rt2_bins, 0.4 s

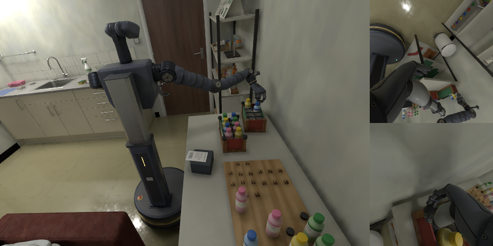R 250 -843 926, 0 -1 -100, -78 -62 0, 20, tips 15 28 124, 24 63 125, 6 64 125, -11 43 56, -22 42 51. L 575 -93 972, -28 -96 7, 9 5 99, 96, tips 15 12 123, 21 -106 124, 4 -106 125, -13 -107 122, -28 -104 102. Base. Camera -978 -420 1572, 83 11 -54, 5 -99 -13

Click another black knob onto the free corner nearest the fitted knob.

0 128 128 122 128 128 128 242 128 128 128 128 128 128 128 128 128 128 128 128 128 128 128 128 128 128 128 128 128 0 128 128 128 128 128 128 128 128 128 128 128 128 128 128 128 128 128 128
